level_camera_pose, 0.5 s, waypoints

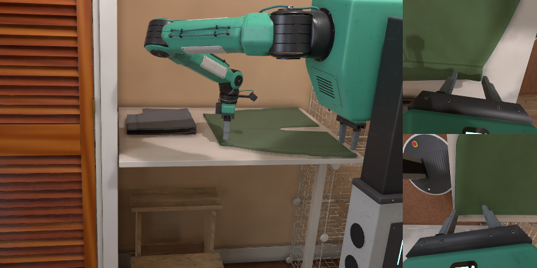R 567 580 1656, 1 100 0, -35 0 94, 60. L 122 578 1695, 0 100 0, -4 0 -100, 60. Base. Camera 620, 2 33 95, 100 -5 0
R642645664501600500465500594060 L531645674500600500496500400060 B500500500

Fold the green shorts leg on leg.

R642647663500600500471500596060 L530647674500600500502500400060
